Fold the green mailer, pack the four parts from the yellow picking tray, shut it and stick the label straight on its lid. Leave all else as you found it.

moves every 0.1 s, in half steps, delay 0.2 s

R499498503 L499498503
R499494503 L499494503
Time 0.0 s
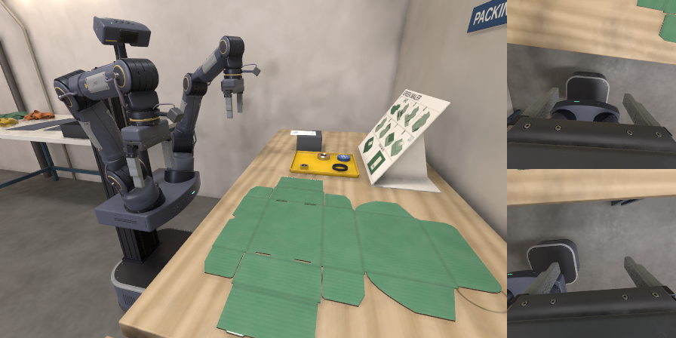C523 R437564387500600500475500403110e373514431 L481544483500600500475500403110e433518536

R498484501e500486500 L498484504e500486500
R497470502e500470500 L497472502e499468503
R498456504e500460500 L497458502e500460500
R499448503e502460499 L499448503e500460493
R499446503e502456499 L499446503e497458492
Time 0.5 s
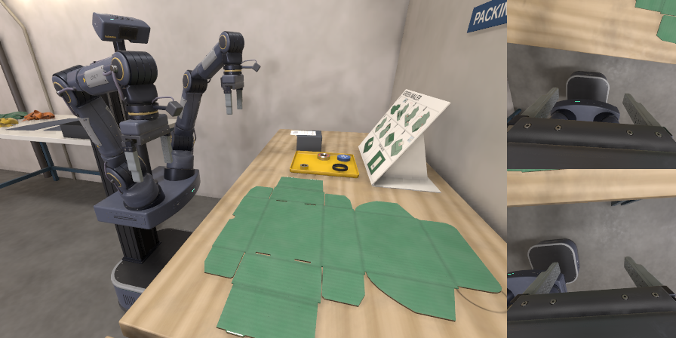C523 R437559387500600500475500403110e374511431 L481540483500600500475500403110e433515536

R498448501e502456499 L498448501e498454497
R498454501e501456502 L499456503e501456502
R498454501e501456502 L499454503e503456501
R499454503e500456500 L499454503e500456500
R498450504e500456500 L498450501e499456498
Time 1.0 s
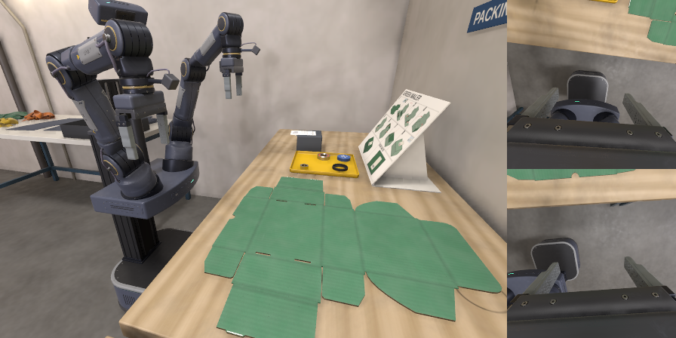C523 R437545386500600500475500403110e374497431 L481525483500600500475500403110e433501535

R498454504e500456500 L499454503e500456500
R499454503e500456500 L499454503e501456502
R499458503e500456500 L498458504e505456504
R499468503e500458500 L498468504e503458508
R498484501e500476500 L499484503e500474507
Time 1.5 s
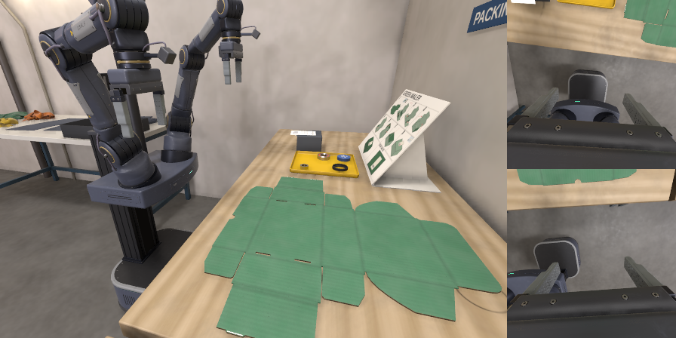C523 R437532387500600500475500403110e374484431 L481513483500600500475500403110e433489535

Le501492502
L497498502
R498496504 L497498502
hold
hold
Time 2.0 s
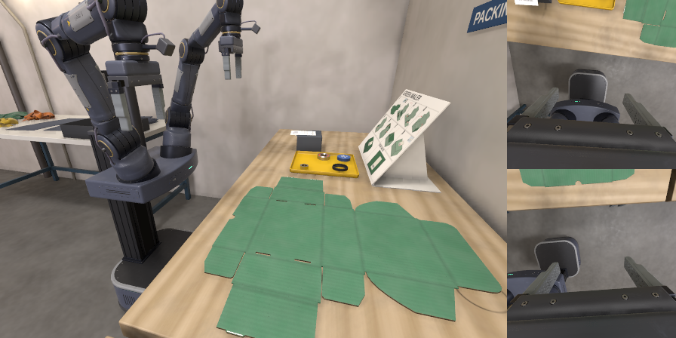C523 R438531386500600500475500403110e374481431 L481511483500600500475500403110e433485536

B501497500
B503490499
B507480499
B510470498
B513462497
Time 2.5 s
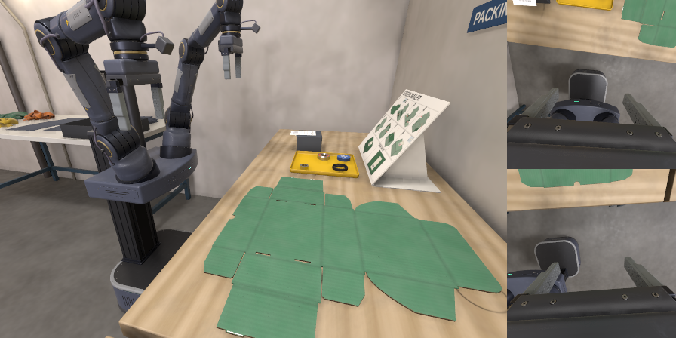C523 R437530383500600500475500403110e374481426 L481511479500600500475500403110e434485531

B515454497
B517447496
B519441496
B521438496
B521436496
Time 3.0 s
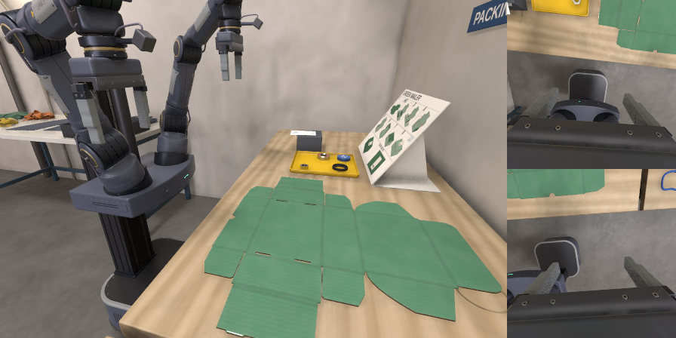C523 R437531354500600500474500404110e374481399 L483511451500600500474500404110e436485504

B521435495
B521434495
B521437495
B519441496
B518446496
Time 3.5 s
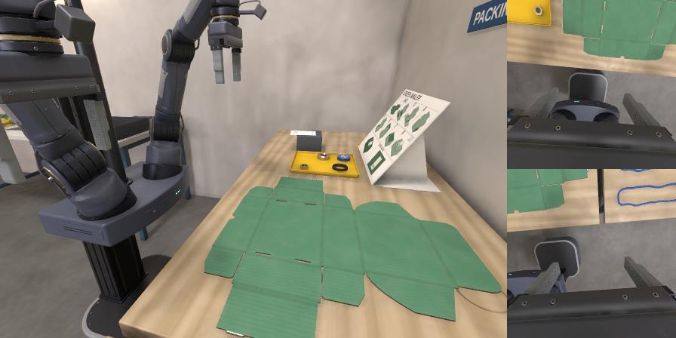C523 R437531316500600500472500404110e374481363 L484511412500600500472500404110e438485467

B516452497
B514459497
B510468498
B507478499
B504487499
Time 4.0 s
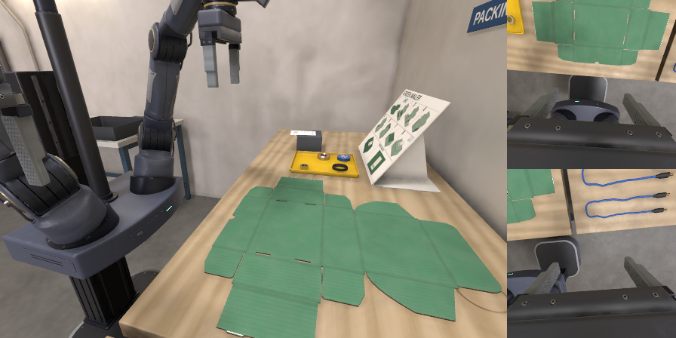C523 R436531290500600500471500404110e374481338 L484511385500600500471500404110e438485440

hold
hold
hold
hold
hold
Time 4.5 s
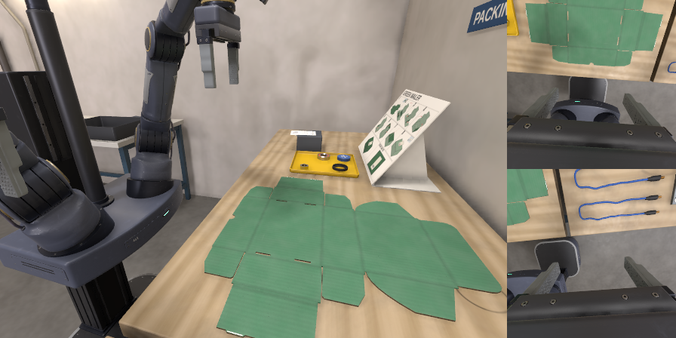C523 R436530287500600500471500404110e374481334 L484511382500600500471500404110e439485437

hold
hold
R517506511499500498460 L516514513501510497460
R537518516499500496460 L536532522504522495460
R559528524498500494460 L549544527503530493460
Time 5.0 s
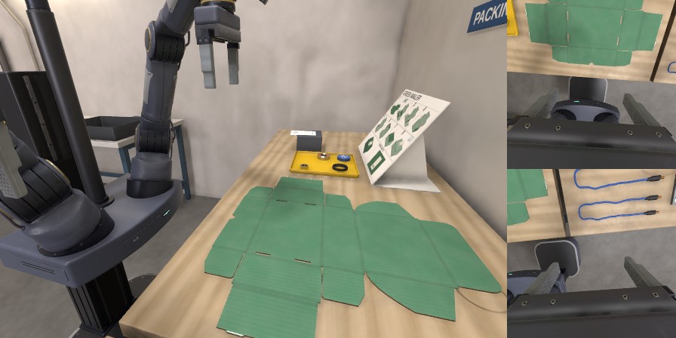C523 R437531288500600500470500404110e374481334 L485512383501600500468501405110e439485438

R572534529497500492500 L555548529503534491500
R579536532496498491500 L558550534503536491500
R579536532496498491460 L558550534504536492460
R579536532498500489460 L558550534504536492460
R581538533498500489460 L558552534505536489460
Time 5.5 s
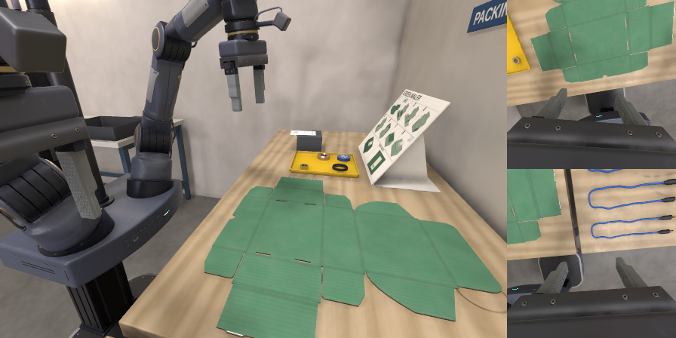C523 R456541294507600498471500404067e382482331 L500525390508600503441507420067e443485443

R579536532498500489460 L557552532503536491460
R579538532496500491462 L557552532503536491462
R578536530496500491500 L558550534503536491500
R578536530498500489500 L557550532503536491500
R580536531498498489500 L558552534505536489500
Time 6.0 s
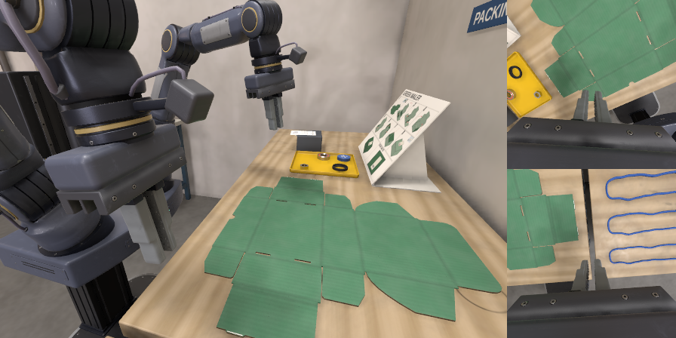C523 R476550302514599496471500404002e392485328 L515539397516599503420515442002e446486447

R580538531496498491500 L557552532505536489500
R579538532496500491500 L557550532504536492500
R578536530498500489500 L557550532504536492500
R578536530498500489500 L557550532503536491500
R576536531498500489500 L556550530503536491500
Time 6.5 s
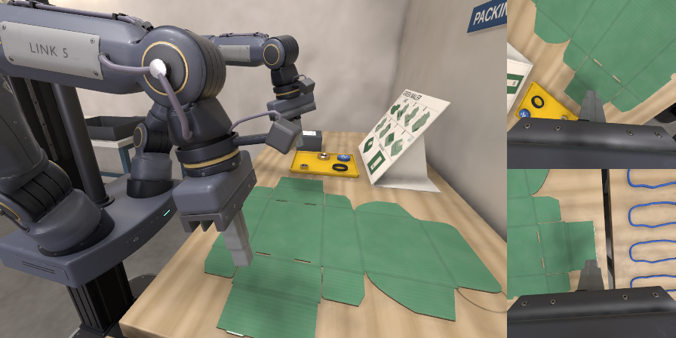C523 R500562310523597493472500404000e410491327 L533554407525597500406524476000e454490452

R576536531496500491500 L557550532503534491500
R578538530496498491500 L557552532503536491500
R575542527496498491500 L557552532503536491500
R567548525498500489500 L556554530504534492500
R548564519 L550570525504530492500
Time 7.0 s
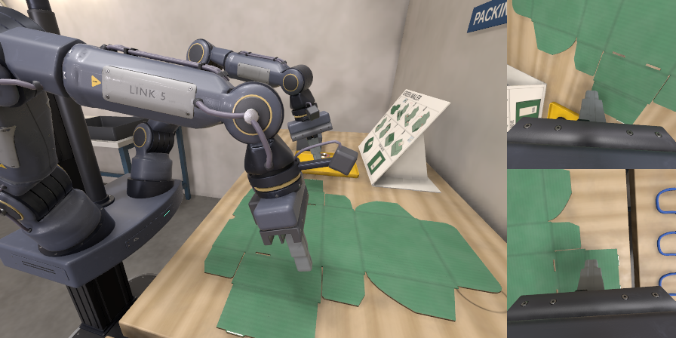C523 R522573318531595491473500404000e427500330 L549569415532595494406532509000e463496457

R524572508 L535582517503522493500
R508562502499500498500 L518576510
R500542500 L505558504499504498500
R497526499 L498540501
R497520499 L497528499
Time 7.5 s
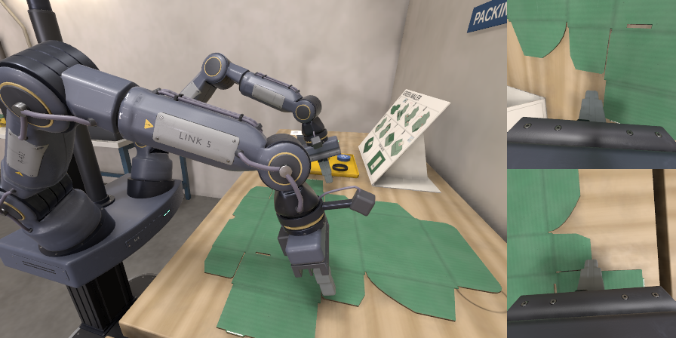C523 R529589321534593490472500404000e435507331 L558588419534594490410535526000e472505459

R498510501 L497514499
hold
hold
R497482499 L498476501
R496456498 L499450498
